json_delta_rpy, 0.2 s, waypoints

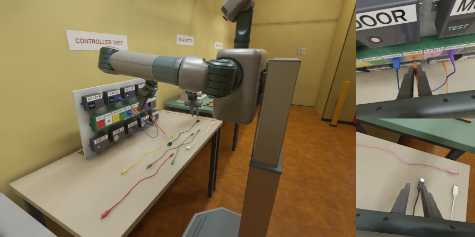R 446 -463 69, 7 -49 -87, -99 -15 1, 30. L 653 -32 205, 50 1 -87, 1 -100 0, 10. Base. Camera -108 846 564, 45 -82 -35, -88 -48 1

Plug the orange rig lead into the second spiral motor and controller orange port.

{"right": {"position": {"x": -16.2, "y": -28.0, "z": -9.4}, "rotation": {"roll": 0.1, "pitch": 0.1, "yaw": -8.5}}, "left": {"position": {"x": 5.1, "y": -0.3, "z": -7.0}, "rotation": {"roll": 0.0, "pitch": 0.0, "yaw": 0.1}, "grip": 0.00}}
